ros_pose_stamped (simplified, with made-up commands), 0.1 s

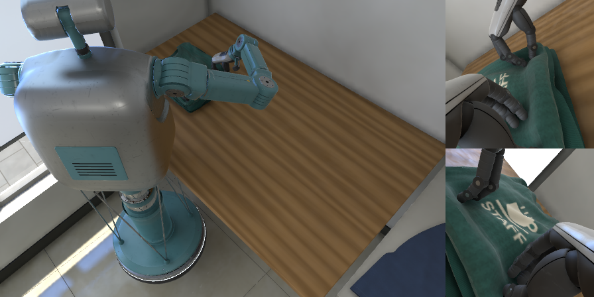R 467 -330 849, 4 7 -100, 44 89 8, 9, tips 15 35 123, 21 59 126, 4 60 125. L 353 -209 849, 3 -12 -99, -92 38 -7, 39, tips 15 -20 125, 22 -74 125, 4 -74 125. Base. Camera -694 -447 1888, 59 7 -80, 4 -100 -6
right_pose: {position: {x: 0.4675, y: -0.3301, z: 0.8492}, orientation: {x: 0.227, y: 0.973, z: 0.040, w: 0.009}}
right_gripper: {position: 0.0095}
right_thumb: {thumb_x: 0.0155, thumb_y: 0.0351, thumb_z: 0.1234}
right_index: {index_x: 0.0209, index_y: 0.0591, index_z: 0.1256}
right_middle: {middle_x: 0.0042, middle_y: 0.0599, middle_z: 0.1254}
left_pose: {position: {x: 0.3534, y: -0.2086, z: 0.8493}, orientation: {x: 0.553, y: -0.831, z: 0.058, w: 0.022}}
left_gripper: {position: 0.0387}
left_thumb: {thumb_x: 0.0151, thumb_y: -0.0202, thumb_z: 0.1246}
left_index: {index_x: 0.0217, index_y: -0.0740, index_z: 0.1253}
left_middle: {middle_x: 0.0043, middle_y: -0.0739, middle_z: 0.1252}
base: {forward: 0.0000, left: 0.0000, turn_left: 0.000}

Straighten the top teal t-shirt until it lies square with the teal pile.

right_pose: {position: {x: 0.4676, y: -0.3303, z: 0.8488}, orientation: {x: 0.227, y: 0.973, z: 0.040, w: 0.009}}
right_gripper: {position: 0.0111}
right_thumb: {thumb_x: 0.0150, thumb_y: 0.0336, thumb_z: 0.1240}
right_index: {index_x: 0.0209, index_y: 0.0599, index_z: 0.1250}
right_middle: {middle_x: 0.0041, middle_y: 0.0602, middle_z: 0.1253}
left_pose: {position: {x: 0.3528, y: -0.2091, z: 0.8485}, orientation: {x: 0.553, y: -0.831, z: 0.058, w: 0.022}}
left_gripper: {position: 0.0399}
left_thumb: {thumb_x: 0.0161, thumb_y: -0.0182, thumb_z: 0.1236}
left_index: {index_x: 0.0219, index_y: -0.0739, index_z: 0.1253}
left_middle: {middle_x: 0.0034, middle_y: -0.0741, middle_z: 0.1251}
